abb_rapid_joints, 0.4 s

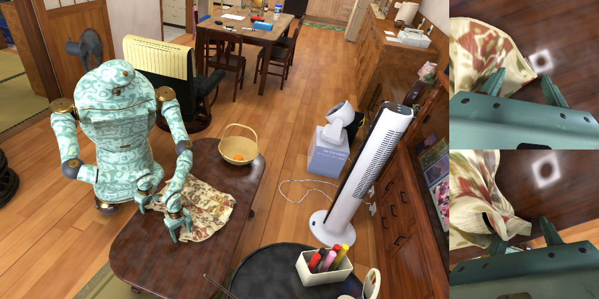R joints 100 4 -101 81 98 -90 72, 561 31 481, -1 0 -100, 58 -82 0, 58. L joints 91 8 -68 46 66 -85 -104, 785 141 484, 29 11 -95, 23 -97 -5, 70. Torso joints 13. Camera 1501 -81 1598, -69 38 -62, 42 90 9
T_ROB_R: MoveAbsJ [100.2,4.4,-100.9,81.1,98.2,-89.8,72.2], vmax, fine, tool0;
T_ROB_R: g_MoveTo 57.9;
T_ROB_L: MoveAbsJ [91.1,7.9,-68.3,45.8,66.3,-84.9,-103.7], vmax, fine, tool0;
T_ROB_L: g_MoveTo 70.0;
Set_torso [12.9];

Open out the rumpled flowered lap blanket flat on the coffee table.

T_ROB_R: MoveAbsJ [98.9,4.0,-101.1,79.4,96.7,-88.7,70.9], vmax, fine, tool0;
T_ROB_R: g_MoveTo 57.8;
T_ROB_L: MoveAbsJ [91.1,5.9,-68.5,41.0,65.7,-82.3,-106.5], vmax, fine, tool0;
T_ROB_L: g_MoveTo 70.2;
Set_torso [12.1];
